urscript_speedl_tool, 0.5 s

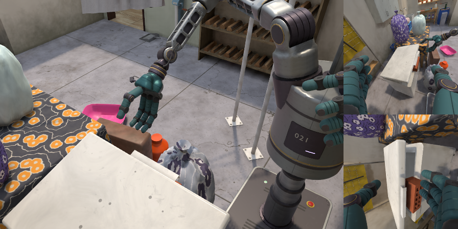R -190 840 988, -48 59 -65, 35 81 47, 134, tips 0 -83 232, 37 80 235, 0 80 235, -37 80 235. L 359 410 547, -88 45 12, 25 22 94, 202, tips 0 120 232, 37 -117 234, 0 -117 234, -37 -117 234. Camera 1010, 0 63 77, 100 0 0

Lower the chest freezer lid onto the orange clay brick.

speedl(in_tool([-0.001, -0.005, -0.006, 0.00, 0.00, 0.00]), a=5) # right
rq_move(84) # right
set_thumb([0.000, 0.000, 0.000]) # right
set_index([0.000, 0.000, 0.000]) # right
set_middle([0.000, 0.000, 0.000]) # right
set_ring([0.000, 0.000, 0.000]) # right
speedl(in_tool([0.000, 0.000, -0.001, 0.00, 0.00, 0.00]), a=5) # left
rq_move(0) # left
set_thumb([0.000, 0.000, 0.000]) # left
set_index([0.000, 0.000, 0.000]) # left
set_middle([0.000, 0.000, 0.000]) # left
set_ring([0.000, 0.000, 0.000]) # left
